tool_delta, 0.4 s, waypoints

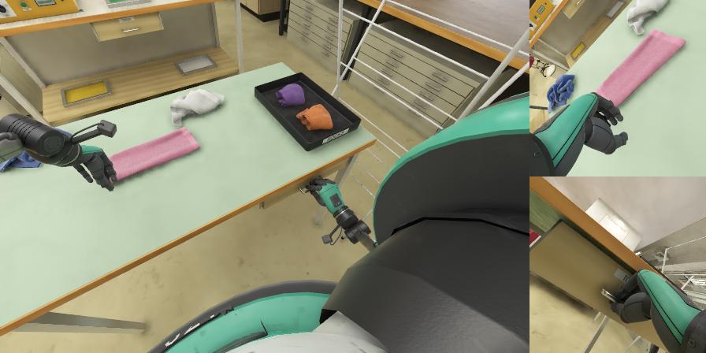R 185 685 448, -45 54 71, -28 -84 46, 0, tips 15 43 123, 22 50 126, 4 46 123, -13 47 122, -28 54 110. L -393 486 326, 11 97 -24, 41 -26 -88, 21, tips 16 -29 124, 21 -65 125, 4 -65 125, -13 -65 122, -28 -66 109. Base. Head -31 52. Camera 1374, 2 81 59, 100 -3 0

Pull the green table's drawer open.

R500486477500500500500t505534480i497476488m501495496r500500500l502496499 L500501500500500500501t500500500i500500500m500499500r500500500l500500500 B500500500
